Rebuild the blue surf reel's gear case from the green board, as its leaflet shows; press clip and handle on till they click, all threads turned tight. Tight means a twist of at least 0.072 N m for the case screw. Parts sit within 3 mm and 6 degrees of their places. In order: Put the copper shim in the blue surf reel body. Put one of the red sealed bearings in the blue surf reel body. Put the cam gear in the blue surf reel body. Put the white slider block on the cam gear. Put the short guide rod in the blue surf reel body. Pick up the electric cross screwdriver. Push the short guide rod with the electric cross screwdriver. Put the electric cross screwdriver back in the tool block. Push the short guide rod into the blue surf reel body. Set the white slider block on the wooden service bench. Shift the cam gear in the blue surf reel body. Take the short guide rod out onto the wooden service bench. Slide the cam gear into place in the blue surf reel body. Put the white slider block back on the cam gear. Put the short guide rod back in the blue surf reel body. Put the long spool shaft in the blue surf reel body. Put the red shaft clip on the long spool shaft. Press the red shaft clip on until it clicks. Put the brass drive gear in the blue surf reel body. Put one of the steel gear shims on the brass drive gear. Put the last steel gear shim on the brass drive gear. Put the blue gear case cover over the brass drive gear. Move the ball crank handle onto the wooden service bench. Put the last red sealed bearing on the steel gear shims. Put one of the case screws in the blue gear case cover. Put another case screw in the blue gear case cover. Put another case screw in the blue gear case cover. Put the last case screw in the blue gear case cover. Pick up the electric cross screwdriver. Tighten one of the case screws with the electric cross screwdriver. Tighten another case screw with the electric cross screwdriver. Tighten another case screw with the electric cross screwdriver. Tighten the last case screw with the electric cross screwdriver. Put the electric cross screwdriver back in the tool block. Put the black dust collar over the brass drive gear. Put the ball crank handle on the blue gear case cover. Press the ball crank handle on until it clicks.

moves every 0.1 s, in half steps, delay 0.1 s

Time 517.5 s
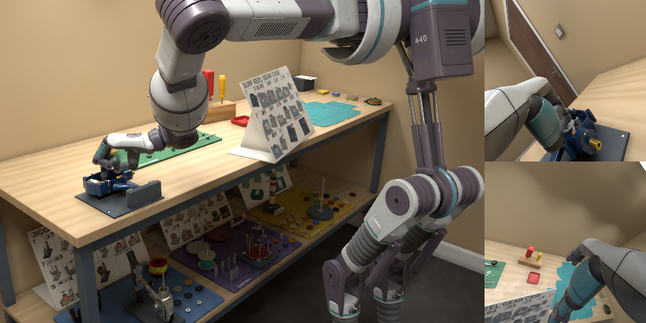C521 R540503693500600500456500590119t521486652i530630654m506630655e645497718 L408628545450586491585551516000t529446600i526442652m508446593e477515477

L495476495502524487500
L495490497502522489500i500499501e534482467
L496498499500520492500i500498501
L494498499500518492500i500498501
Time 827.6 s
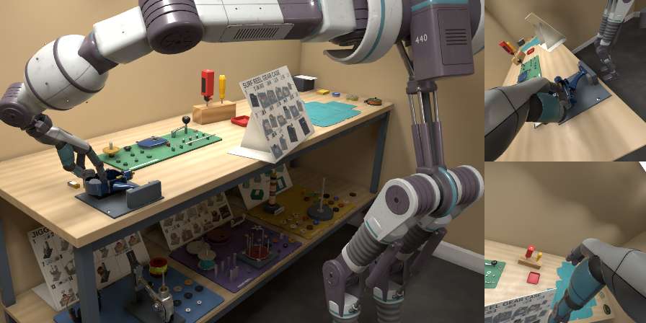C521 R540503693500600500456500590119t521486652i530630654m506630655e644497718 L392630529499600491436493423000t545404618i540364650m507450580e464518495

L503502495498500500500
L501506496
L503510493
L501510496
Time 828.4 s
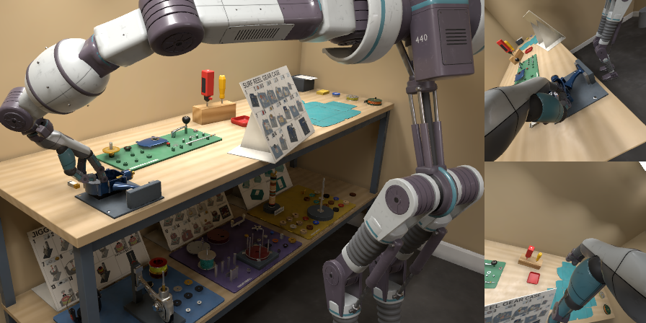C521 R540503693500600500456500590119t521486652i530630654m506630655e644497718 L392633527499599490436492424000t545404618i540364650m507450580e464519495

L500506500
L500506500
L500508500
Li501501500
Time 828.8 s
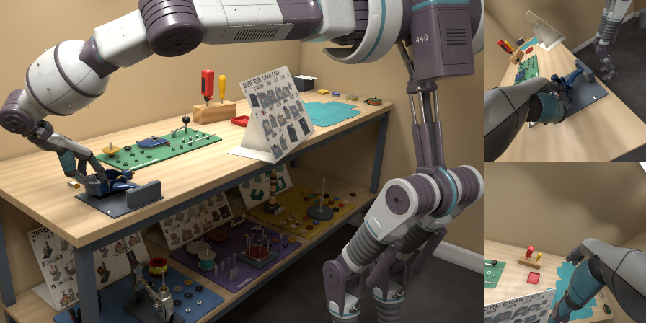C521 R540503693500600500456500590119t521486652i530630654m506630655e644497718 L393634528500600491436493423000t545404618i540363650m507450580e464520496

hold
Li500502500
hold
Li500503501
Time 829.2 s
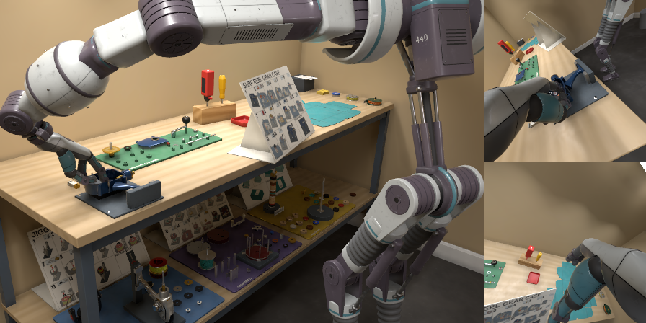C521 R540503693500600500456500590119t521486652i530630654m506630655e645497718 L393634528500600491436493423000t545404618i540363649m507450580e463520496

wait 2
L500506500i500503502
L500506502i500504502
L500506502
hold
Li499502501
hold
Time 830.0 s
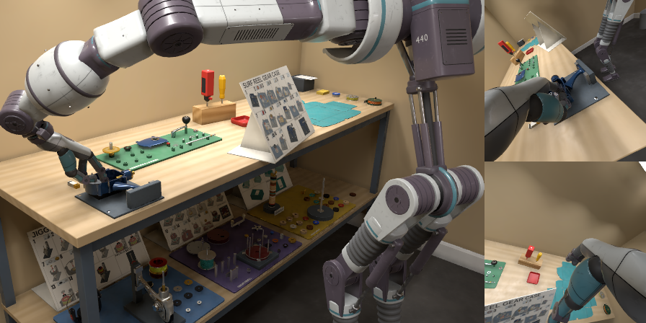C521 R540503693500600500456500590119t521486652i530630654m506630655e644497718 L393634528501600491436494423000t545404618i541365650m507450580e463520496

hold
L500506500i499501500
L502506502
hold
hold
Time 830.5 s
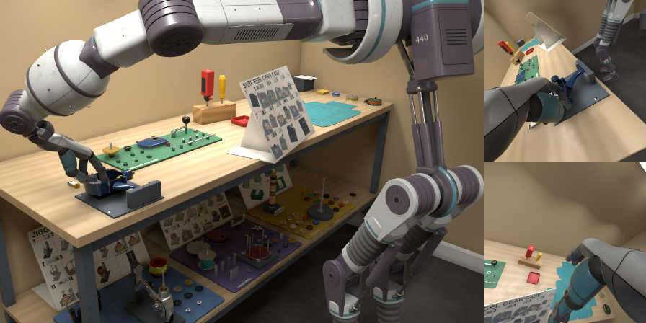C521 R540503693500600500456500590119t521486652i530630654m506630655e644497718 L393634528501600491436494423000t545404618i540366650m507450580e463520496

hold
Li500499499
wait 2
L498504500
L500502500
L500498500
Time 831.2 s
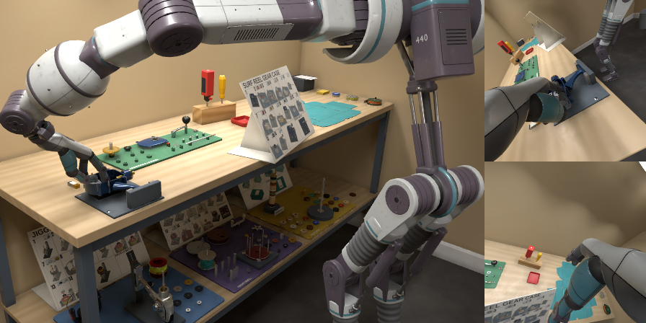C521 R540503693500600500456500590119t521486652i530630654m506630655e645497718 L393634528500600491436493423000t545404618i540364649m507450580e464520496

L500496500i499500501
L500494500
L500494500i500500501
L498496498i501500500
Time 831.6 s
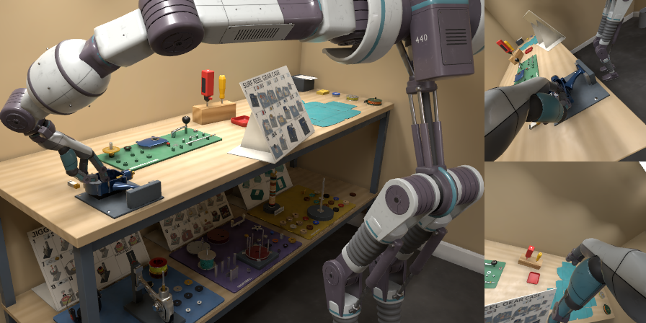C521 R540503693500600500456500590119t521486652i530630654m506630655e644497718 L393633528499600490436492424000t545404618i539364650m507450580e464519495

L495498495
L495500495
L495502495
L498504498
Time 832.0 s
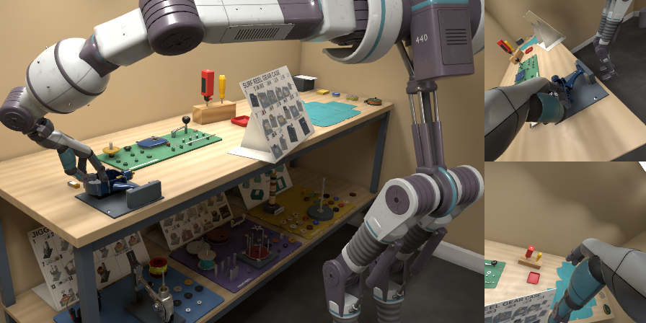C521 R540503693500600500456500590119t521486652i530630654m506630655e644497718 L393632528499600490436492423000t545404618i540364650m507450580e464519495

L500504500
L500504500
L500506500
hold
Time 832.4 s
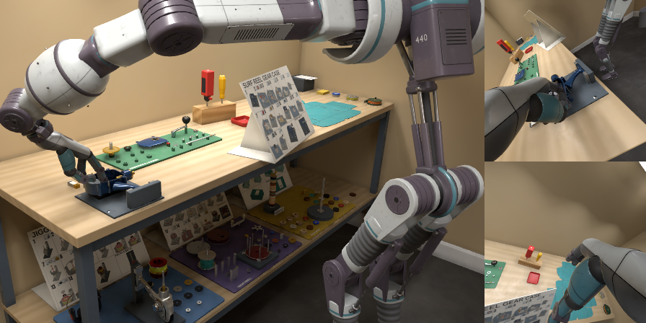C521 R540503693500600500456500590119t521486652i530630654m506630655e644497718 L392633527499600490436492423000t545404618i540364650m507450580e464519496

hold
hold
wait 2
L500502500
L500504500
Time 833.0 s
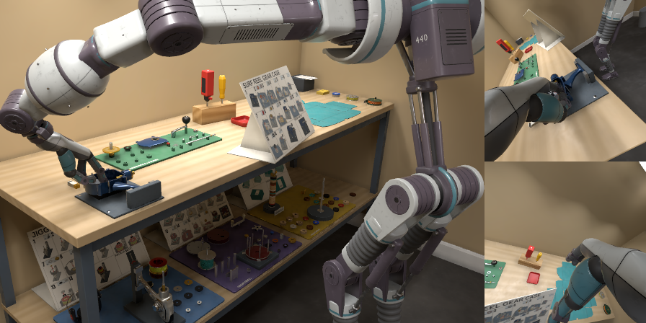C521 R540503693500600500456500590119t521486652i530630654m506630655e644497718 L392634527499600490436492423000t545404618i540364650m507450580e464520496

L500504500
L500504500
hold
hold
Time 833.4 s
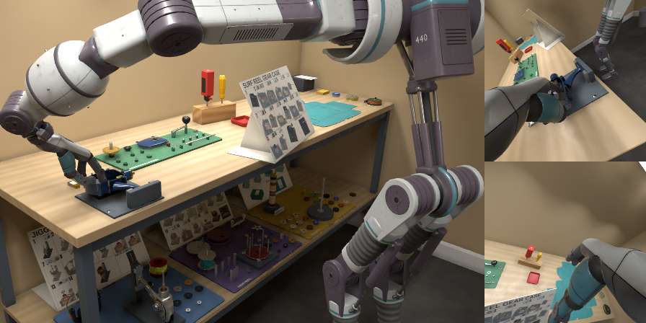C521 R540503693500600500456500590119t521486652i530630654m506630655e644497718 L392635528499600490436492423000t545404618i541364650m507450580e463520496

hold
Li499500500
hold
hold
L502500502
L503500506
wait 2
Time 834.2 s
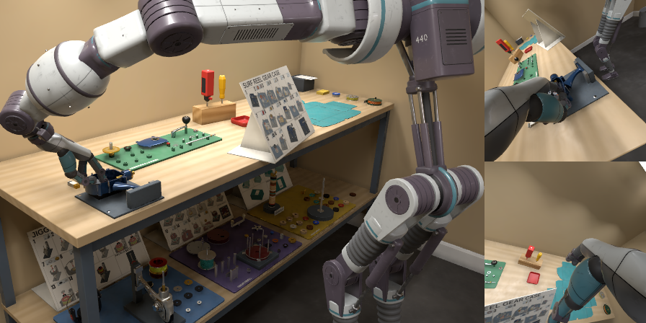C521 R540503693500600500456500590119t521486652i530630654m506630655e644497718 L393635528499600490436492423000t545404618i540364650m507450580e464520496

L500502502
hold
hold
Li501499499
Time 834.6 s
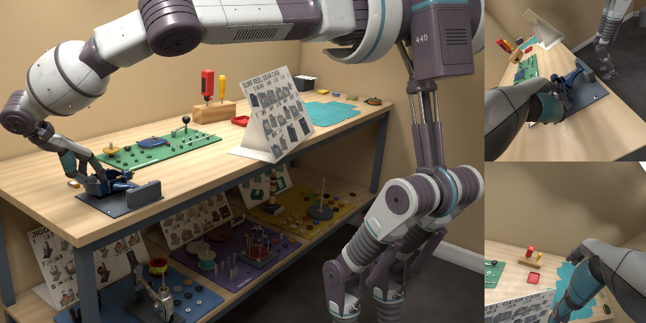C521 R540503693500600500456500590119t521486652i530630654m506630655e644497718 L393635528499600490436492424000t545404618i540365650m507450580e463520496

L500502502
Li501498499
Li500498500
hold
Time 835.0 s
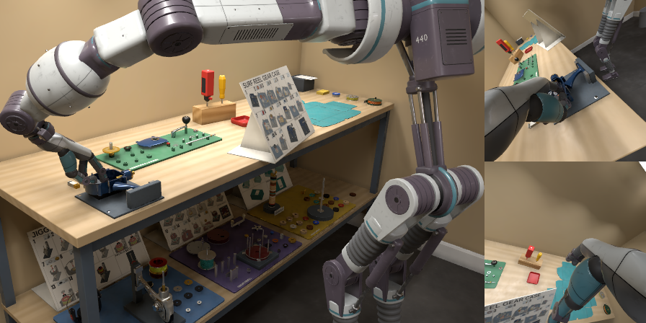C521 R540503693500600500456500590119t521486652i530630654m506630655e644497718 L393635528499600490436492423000t545404618i540365650m507450580e463520496

hold
Li500497499
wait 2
L501496504498502502500i500496498
L499492504497502505500
L499490504495502505500
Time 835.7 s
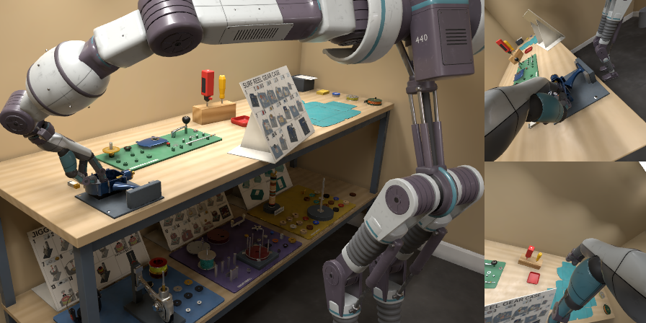C521 R540503693500600500456500590119t521486652i530630654m506630655e644497718 L393634529499600490436492424000t545404618i540366650m507450580e464520496

L501488506494502503500i500496498
L501488506496502503500
L499488506497502505500
L499490506497502505500
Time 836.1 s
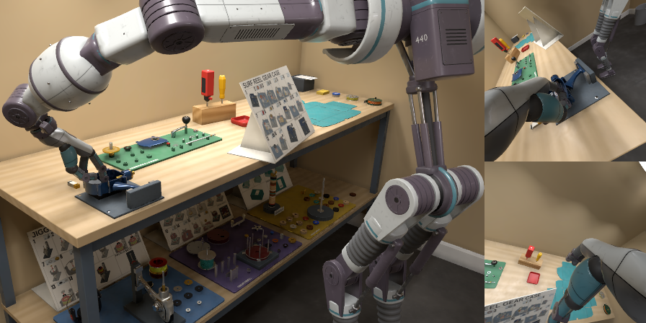C521 R540503693500600500456500590119t521486652i530630654m506630655e644497718 L393632529496599487435488425000t545404618i540365650m507450580e465518494

L501490506496502503500
hold
Li500497499
L500500502
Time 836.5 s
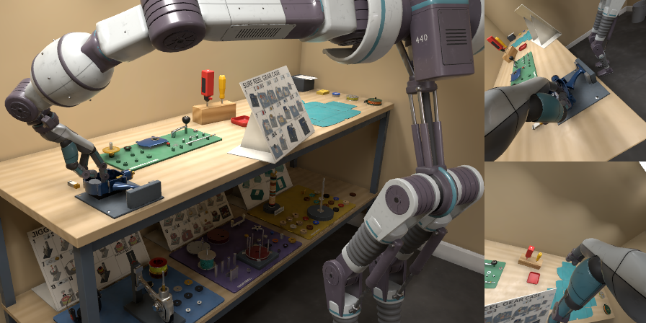C521 R540503693500600500456500590119t521486652i530630654m506630655e644497718 L392630530493599485434484427000t545404618i540365649m507450580e466517492

hold
hold
L503494504495500505500i501497499
L505486505489500508500
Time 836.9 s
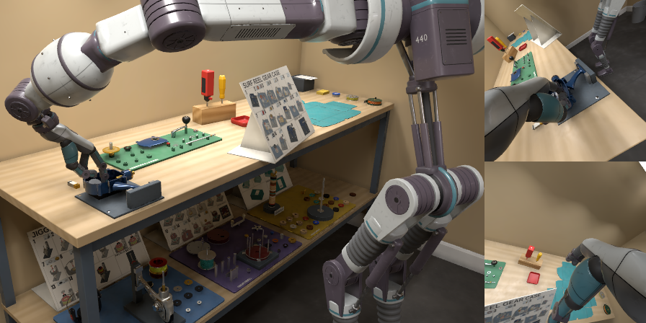C521 R540503693500600500456500590119t521486652i530630654m506630655e644497718 L392630530494599485434484427000t545404618i540365649m507450580e466517493

L507482507490500510500
L507482507490500510500i501496499e514492477
L508482509488500510500e512494479
L506484509488500510500i500495499
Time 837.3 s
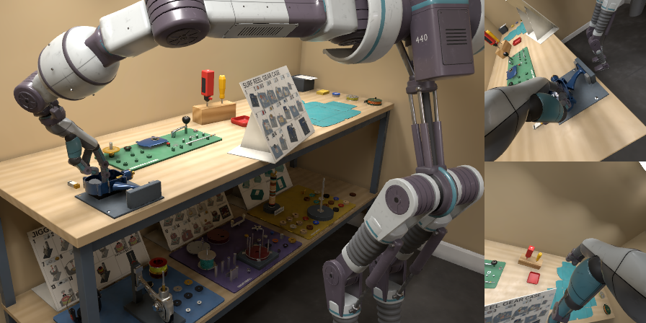C521 R540503693500600500456500590119t521486652i530630654m506630655e645497718 L393627531487596477435474429000t545404618i540365650m507450580e468515488

L506486509490500510500
L506486509489500508500i500494498
L505490507493500505500
L503496504i500493497
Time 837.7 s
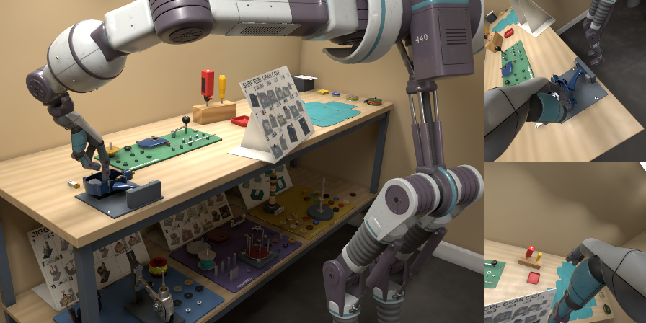C521 R540503693500600500456500590119t521486652i530630654m506630655e645497718 L394623532480593469437463432000t545404618i540365651m507450580e470512485

hold
hold
Li501492497
Li501492496
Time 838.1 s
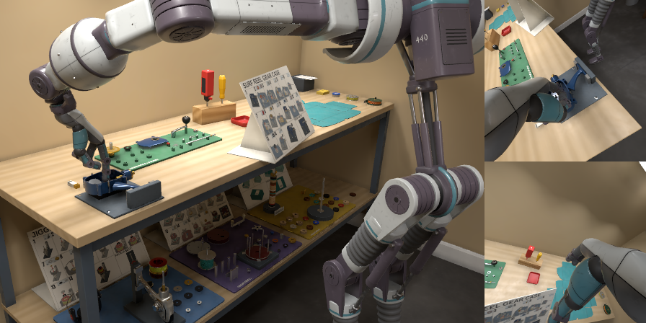C521 R540503693500600500456500590119t521486652i530630654m506630655e645497718 L394623532479592468437462432000t545404618i540364650m507450580e471512485

Li501493497
Li501494497
L503500504i501493496
L505496505497498505500i501492496
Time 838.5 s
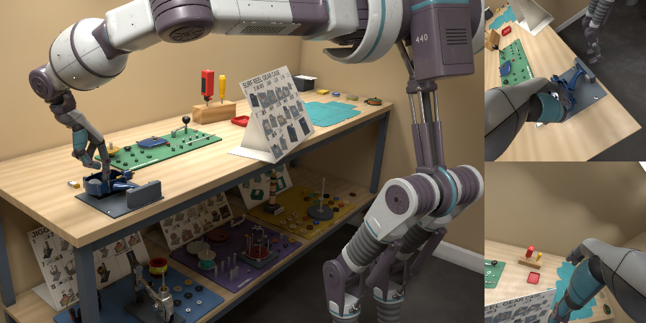C521 R540503693500600500456500590119t521486652i530630654m506630655e645497718 L394623532479592468437462432000t545404618i540364650m507450580e471512485

L509488506491498508500i501492496
L512484508489498508500
L512484510490498510500
L510488510488496510500
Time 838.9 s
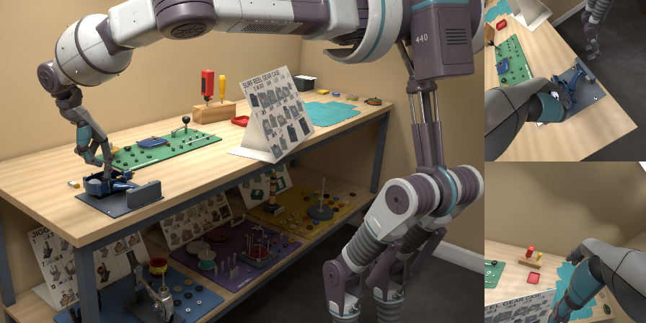C521 R540503693500600500456500590119t521486652i530630654m506630655e645497718 L395620533473588462441453434000t545404618i540364649m507450580e472510483

L510488510488496510500
L510488510488498510500i500494498
L510488510489498508500
L507492507495498505500i500494498
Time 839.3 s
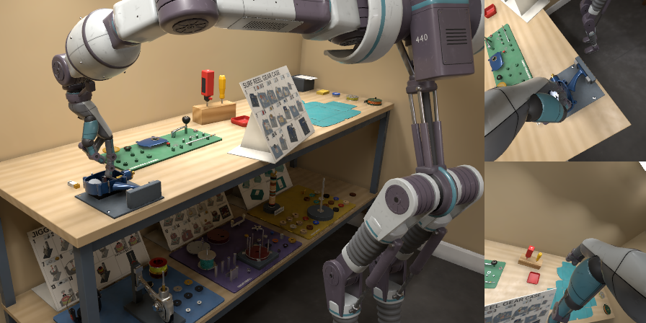C521 R540503693500600500456500590119t521486652i530630654m506630655e645497718 L397617534468583454445444438000t545404618i540363649m507450580e473508482

hold
Li500501500
Li500505502
Li500505502
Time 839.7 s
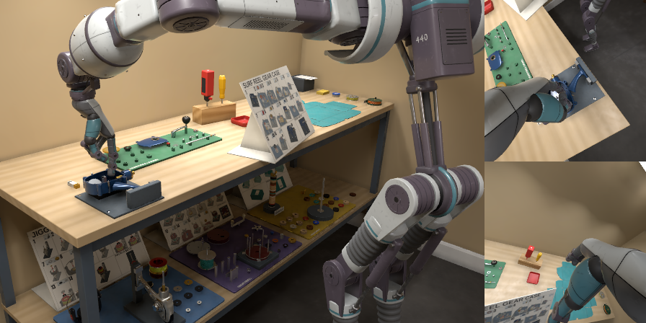C521 R540503693500600500456500590119t521486652i530630654m506630655e645497718 L398616535467582453446443438000t545404618i540359648m507450580e473507482

L500500500
Li500502501
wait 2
L498502500502500498500
L498506498503502495500
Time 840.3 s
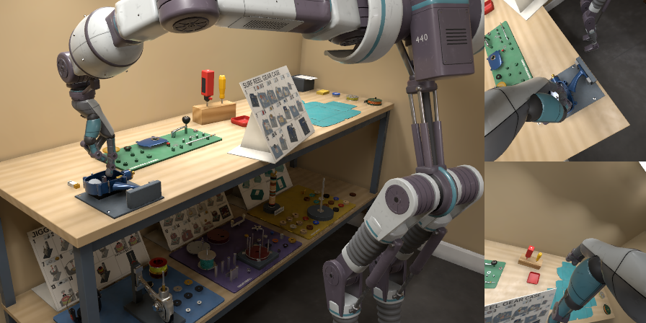C521 R540503693500600500456500590119t521486652i530630654m506630655e645497718 L398616535467582453446443438000t545404618i540364650m507450580e473507482

L493512497507502493500
L491516496512504490500
L489520494516504487500
L488524492519504484500
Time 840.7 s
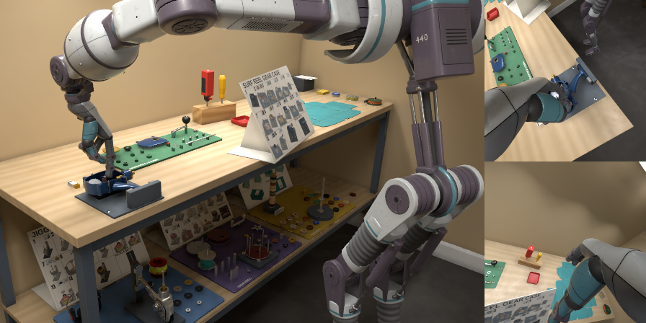C521 R540503693500600500456500590119t521486652i530630654m506630655e645497718 L396618535471586458442449436000t545404618i540364650m507450580e472509483

L486528492521506482500
L487530494523508479500
L489532496523506479500
L489532496523506479500
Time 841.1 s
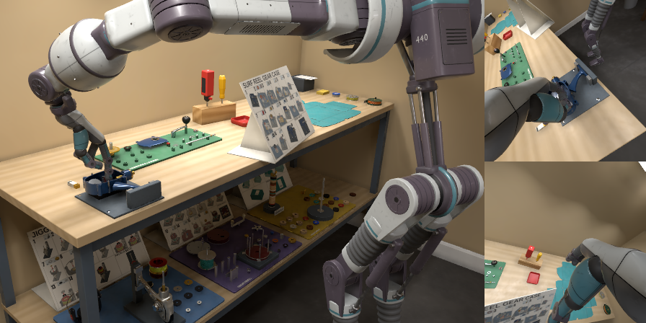C521 R540503693499600500456500590119t521486652i530630654m506630655e645497718 L394624534482595473434468432000t545404618i540364650m507450580e469513487

L491530498521506482500
L493528497519506482500
L495524497517504484500
L496520499514504489500
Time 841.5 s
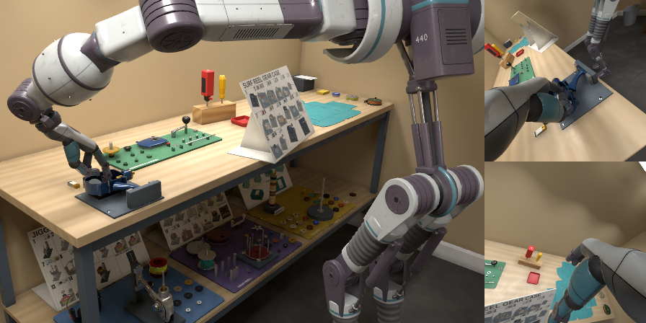C521 R540503693500600500456500590119t521486652i530630654m506630655e645497718 L393631534496599489428489432000t545404618i540364650m507450580e463518496

L496514501509502492500
L498508500505502495500
L500504500
hold
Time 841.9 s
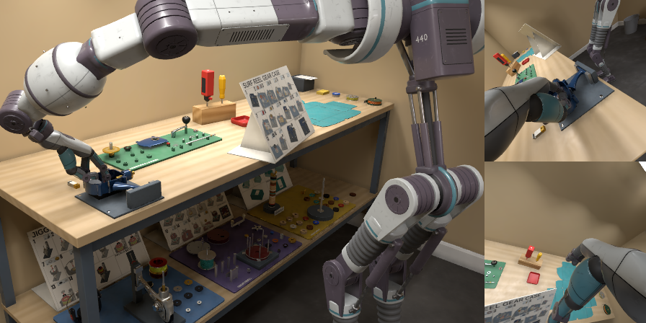C521 R540503693500600500456500590119t521486652i530630654m506630655e645497718 L392634534502600497426500433000t545404618i540364650m507450580e460522503

L500502500
L500504500
hold
L500502500
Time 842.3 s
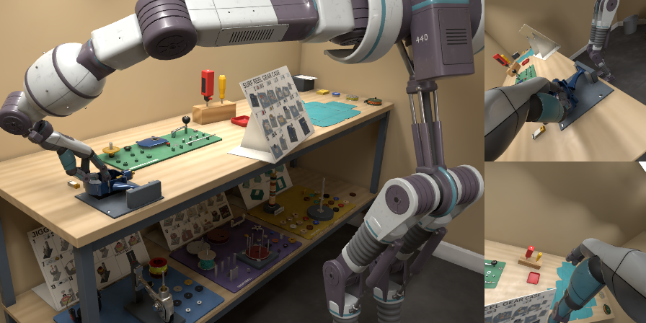C521 R540503693500600500456500590119t521486652i530630654m506630655e645497718 L392635534502600497426500433000t545404618i540364650m507450580e460523503

L500502500
hold
hold
hold
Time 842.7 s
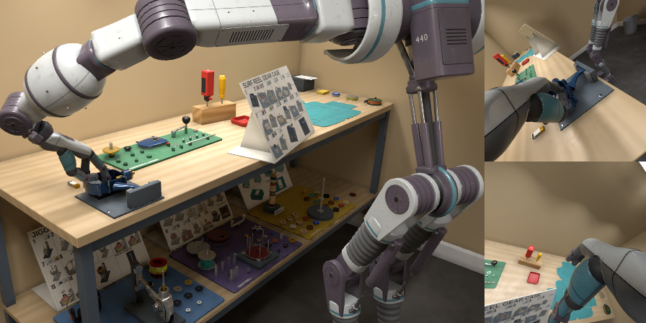C521 R540503693500600500456500590119t521486652i530630654m506630655e645497718 L392635534502600497426500433000t545404618i540364650m507450580e460523503

Li499500500
hold
hold
hold
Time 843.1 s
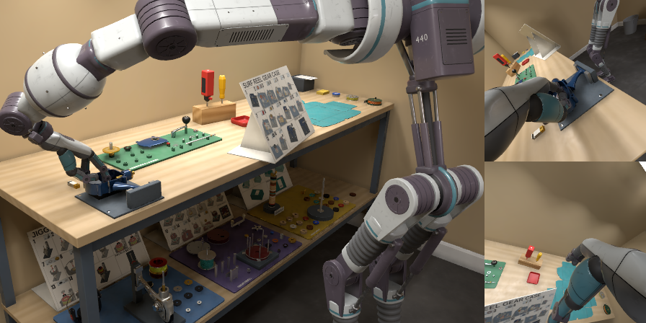C521 R540503693500600500456500590119t521486652i530630654m506630655e645497718 L392635534502600497426500433000t545404618i540364650m507450580e460523503

L502502498
L504502497
L504500497
L505500495i501500499
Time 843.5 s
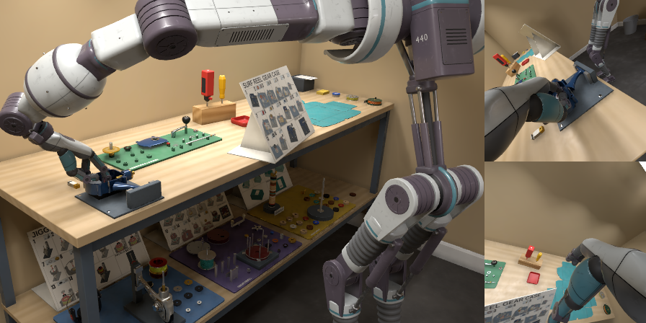C521 R540503693500600500456500590119t521486652i530630654m506630655e645497718 L393635534503600498426500433000t545404618i539364650m507450580e460523503

L505502495
L503502495
L504500497i501501501
L502500498i501500501
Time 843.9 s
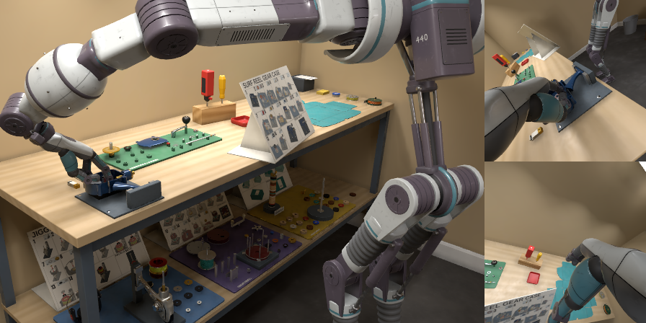C521 R540503693500600500456500590119t521486652i530630654m506630655e645497718 L394635533502600497426500433000t545404618i540364649m507450580e461522502

Li500502501
Li500501500
hold
hold
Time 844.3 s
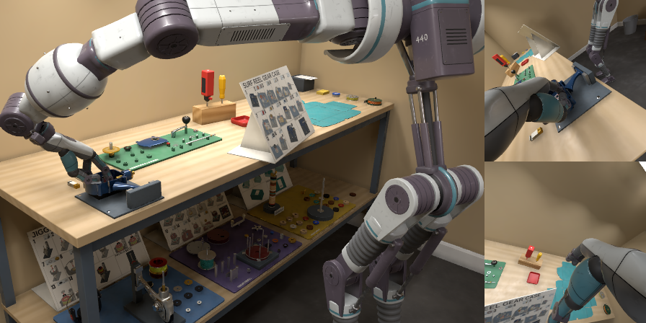C521 R540503693500600500456500590119t521486652i530630654m506630655e645497718 L394635533502600497426500433000t545404618i541364649m507450580e461522501

L500500500i499501501
L500498500
L500496500
L500496500
L500496500
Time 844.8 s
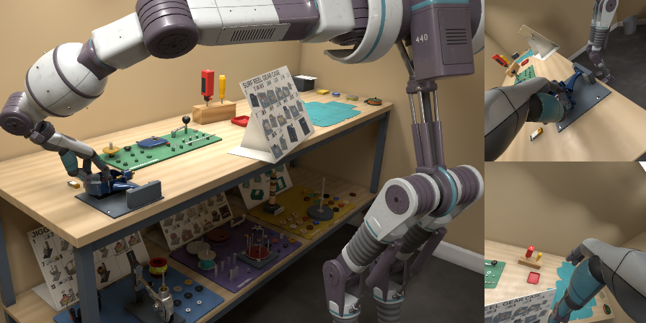C521 R540503693500600500456500590119t521486652i530630654m506630655e645497718 L394634533502600497426500433000t545404618i540365650m507450580e461522501

L500496500498498500500i500499500
L502494498498496500500
L502492498498496500500
L499490496498494502500
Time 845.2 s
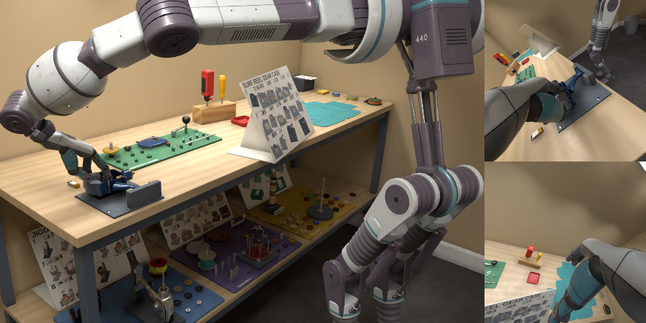C521 R540503693500600500456500590119t521486652i530630654m506630655e645497718 L394633532502600496427499432000t545404618i540364650m507450580e461521500

L499490494496492503500
L497490493496492503500
L495492495498492502500
L495492493498492500500e506502487
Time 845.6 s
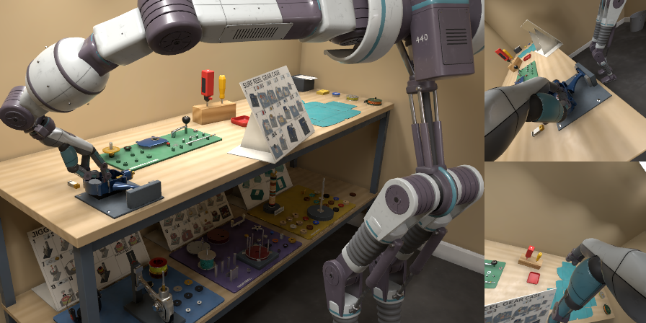C521 R540503693500600500456500590119t521486652i530630654m506630655e645497718 L394631531500600494431496428000t545404618i540364650m507450580e463519497

L495494493496492501500
L493496493496494503500
L495500495496496503500
L495500497498496500500
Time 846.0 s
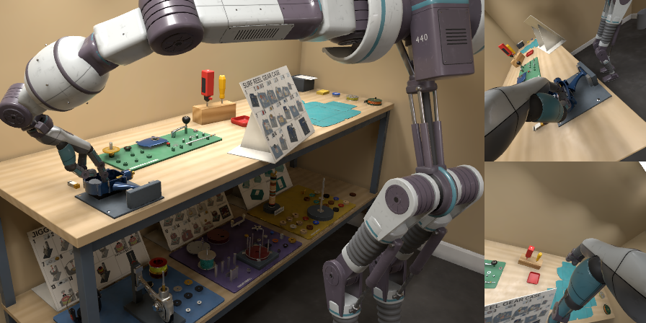C521 R540503693500600500456500590119t521486652i530630654m506630655e645497718 L392630529500600492435493424000t545404618i540364650m507450580e464519495

hold
L498500498
hold
hold
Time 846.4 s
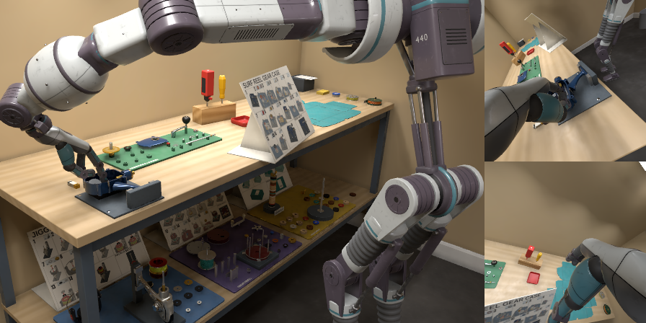C521 R540503693500600500456500590119t521486652i530630654m506630655e645497718 L392630529500600491436493424000t545404618i540364650m507450580e464519495

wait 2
L502500498
L502500498498500502500
L503502495
L505504493
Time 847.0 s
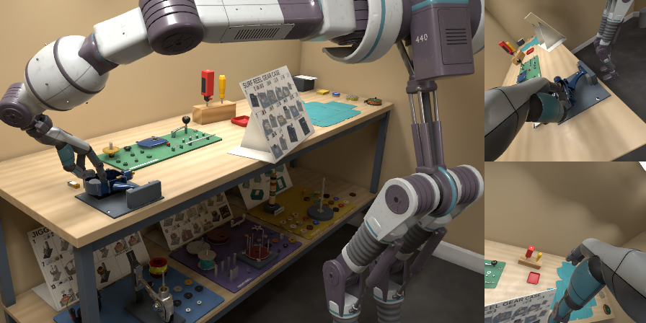C521 R540503693500600500456500590119t521486652i530630654m506630655e645497718 L392630529499600491436492424000t545404618i540364650m507450580e464519495

L503506493
L501508496
L500510498
L500510500
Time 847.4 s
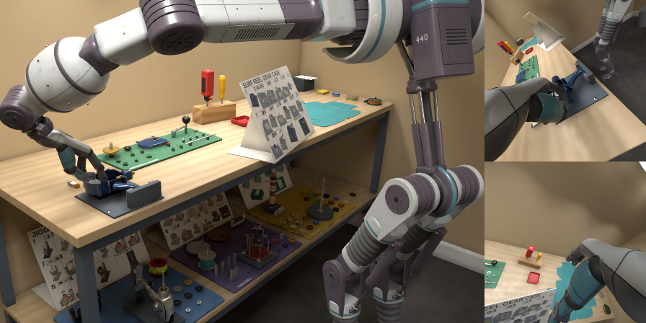C521 R540503693500600500456500590119t521486652i530630654m506630655e645497718 L393632527499600490436492424000t545404618i540364650m507450580e465519494

L500508500
L500506500
L500504500
L500504500
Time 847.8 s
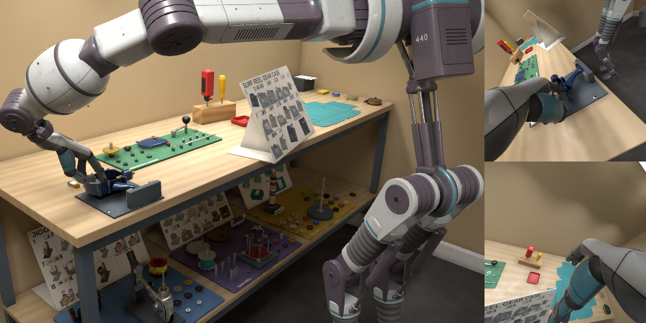C521 R540503693500600500456500590119t521486652i530630654m506630655e645497718 L392633527499600490436492424000t545404618i540364650m507450580e464519495

L500504500
L500504500
L500504500
L500504500
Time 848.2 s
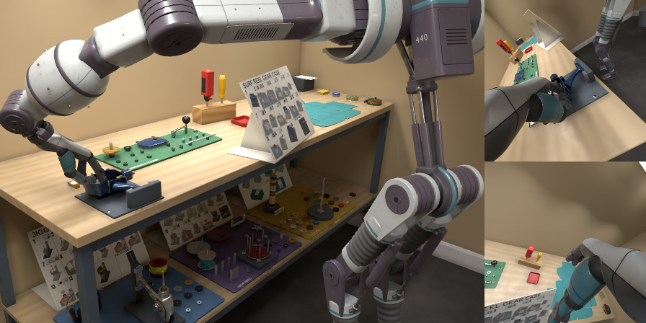C521 R540503693500600500456500590119t521486652i530630654m506630655e645497718 L392634527499600490436492424000t545404618i540364650m507450580e464519496

hold
Li500499499
hold
hold
Li501500500
Li500501500
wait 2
L502502502
L505502505
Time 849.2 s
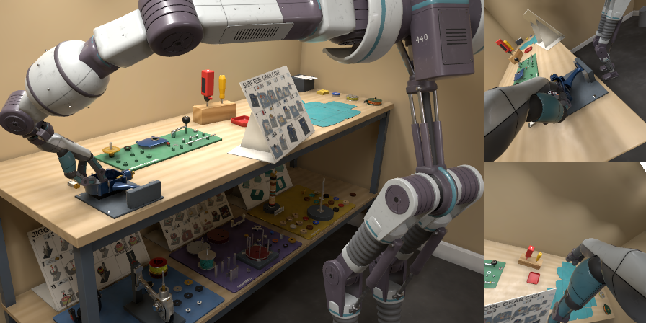C521 R540503693500600500456500590119t521486652i530630654m506630655e645497718 L392635527499600491436492424000t545404618i540364649m507450580e464520496

hold
Li500500501
Li500500501
Li500499500
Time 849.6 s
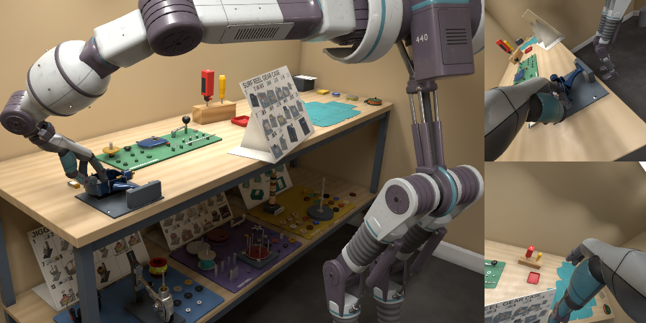C521 R540503693500600500456500590119t521486652i530630654m506630655e645497718 L393635528499600491436492424000t545404618i540365650m507450580e464519496

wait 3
L500502502i500498499
hold
hold
Li500497499
hold
hold
L502496502498500502500i501496499
L503492504496500503500
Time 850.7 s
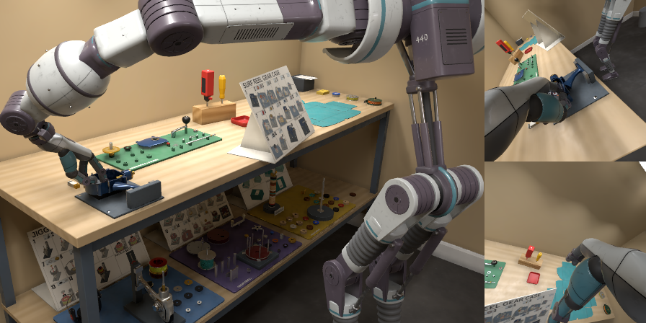C521 R540503693500600500456500590119t521486652i530630654m506630655e645497718 L393635528499600491436492424000t545404618i540365650m507450580e464519496

L501488504495500505500
L501488504495500505500
L503488504i500495497
L503488504496498503500i500494497
